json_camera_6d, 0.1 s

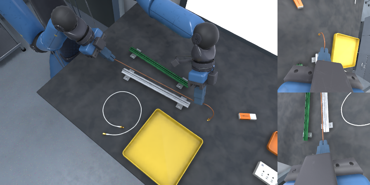R -111 -137 770, 53 40 75, -40 90 -19, 1. L 209 27 680, 8 85 53, -61 46 -65, 1. Camera 705, 1 -44 -90
{"right": {"position": [-0.111, -0.137, 0.770], "rotation": [0.750, 0.198, -0.631, -0.398, 0.897, -0.192], "gripper": 0.001}, "left": {"position": [0.209, 0.027, 0.680], "rotation": [0.790, 0.266, -0.553, -0.607, 0.464, -0.645], "gripper": 0.001}}

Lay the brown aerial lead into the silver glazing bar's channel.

{"right": {"position": [-0.112, -0.133, 0.779], "rotation": [0.764, 0.222, -0.606, -0.405, 0.896, -0.182], "gripper": 0.000}, "left": {"position": [0.209, 0.032, 0.689], "rotation": [0.790, 0.264, -0.554, -0.607, 0.464, -0.645], "gripper": 0.000}}
